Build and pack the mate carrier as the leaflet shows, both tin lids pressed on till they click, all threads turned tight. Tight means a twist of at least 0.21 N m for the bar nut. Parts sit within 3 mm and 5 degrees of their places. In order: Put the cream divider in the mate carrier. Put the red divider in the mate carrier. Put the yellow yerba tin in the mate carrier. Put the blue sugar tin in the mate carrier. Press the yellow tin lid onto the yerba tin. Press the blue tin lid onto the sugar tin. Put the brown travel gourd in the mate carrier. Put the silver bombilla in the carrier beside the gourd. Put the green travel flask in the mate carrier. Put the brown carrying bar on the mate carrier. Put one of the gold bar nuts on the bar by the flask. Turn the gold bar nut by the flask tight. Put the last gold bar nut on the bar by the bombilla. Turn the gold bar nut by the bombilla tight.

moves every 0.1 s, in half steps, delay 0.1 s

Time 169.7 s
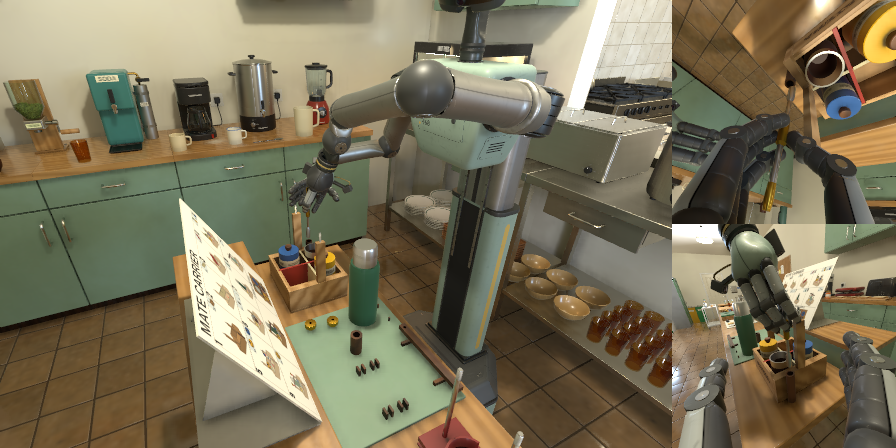C529 R484623522493503400400500507126t500425645i523574647m500574647r477574647e557611626 L480618495462591519472508404007t500511645i523497645m500487648r477497645e542525422

hold
hold
hold
L504498498
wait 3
L504502498504500500500
L502504498508500499500
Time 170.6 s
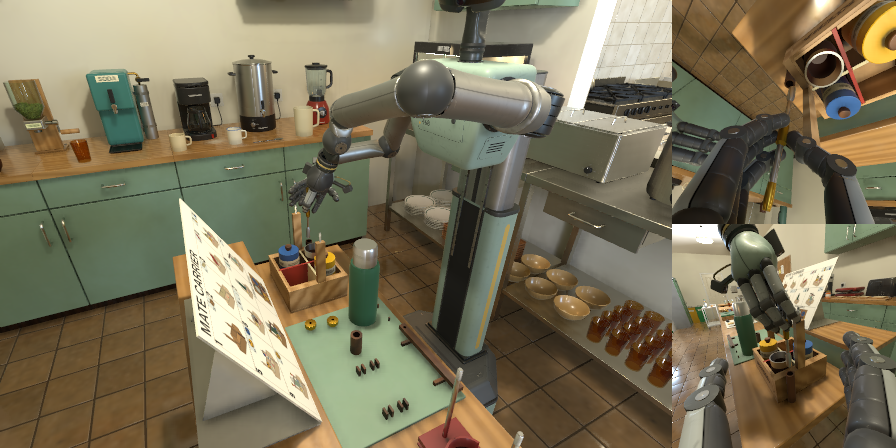C529 R484623522493503400400500507126t500425645i523574647m500574647r477574647e557611626 L480618495462591519472508404007t500511645i523497645m500487648r477497645e543525421

L502510496510500499500
L504512498
L504508500504500500500
L502502500
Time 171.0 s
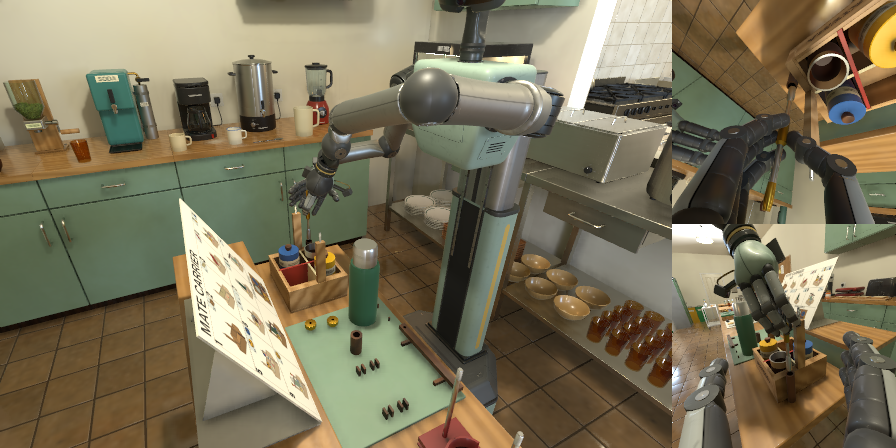C529 R484623522493503400400500507126t500425645i523574647m500574647r477574647e557611626 L480620495463590523472513405007t500511645i523497645m500487648r477497645e544528419

hold
hold
L504498500
hold
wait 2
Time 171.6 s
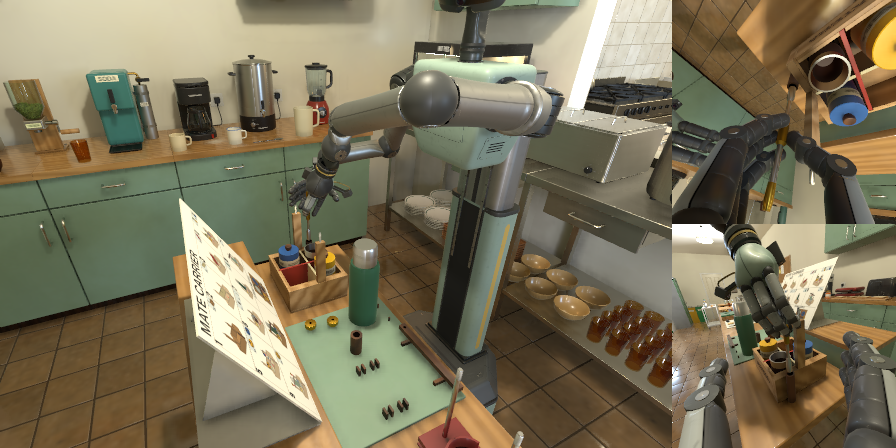C529 R484623522493503400400500507126t500425645i523574647m500574647r477574647e557611626 L480621495463590524472514405007t500511645i523497645m500487648r477497645e544528418

L502500500
L502504502
L502508502
L502508500
L502508498
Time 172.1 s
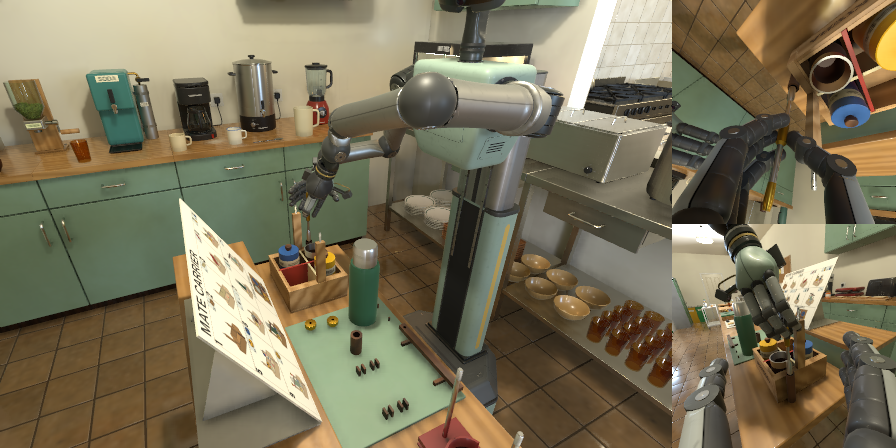C529 R484623522493503400400500507126t500425645i523574647m500574647r477574647e557611626 L480623495463590524472514405007t500511645i523497645m500487648r477497645e543529419

L502506498
L502504500
hold
hold
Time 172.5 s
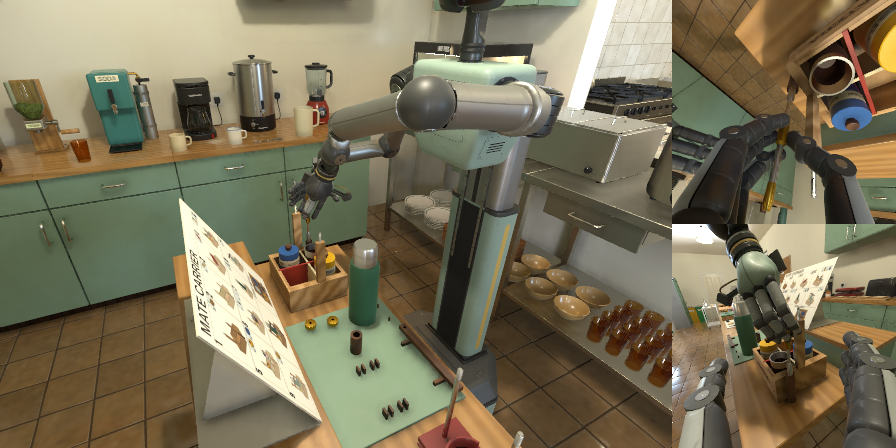C529 R484623522493503400400500507126t500425645i523574647m500574647r477574647e557611626 L480624495463590524472514405007t500511645i523497645m500487648r477497645e543530419

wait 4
L504500498
L504504498
L504508500
L502510500
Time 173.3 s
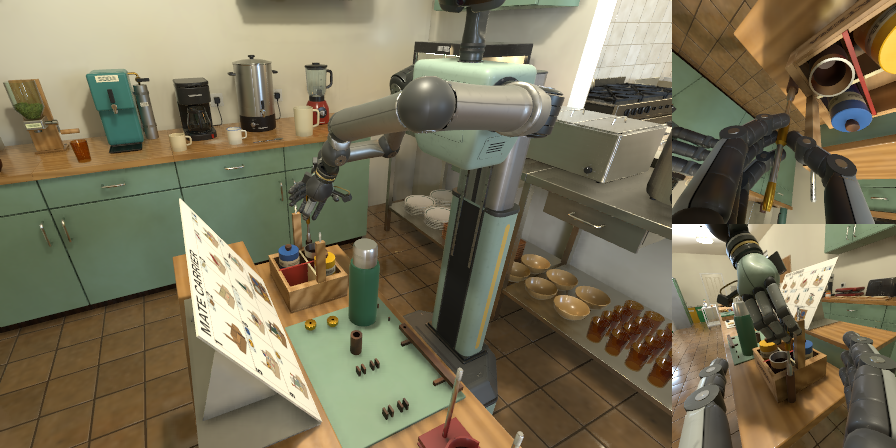C529 R484623522493503400400500507126t500425645i523574647m500574647r477574647e557611626 L480625495463590524472514405007t500511645i523497645m500487648r477497645e543531419

L502512500
L502510498
L504510498498498502500
L504510498
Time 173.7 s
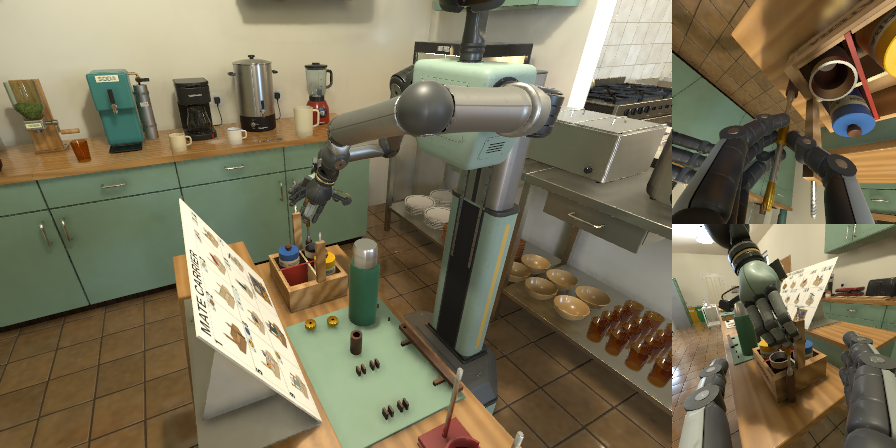C529 R484623522493503400400500507126t500425645i523574647m500574647r477574647e557611626 L480628495463590523472513405007t500511645i523497645m500487648r477497645e543533419

L504508500500500500500
L502508500
L502510500
L502510500
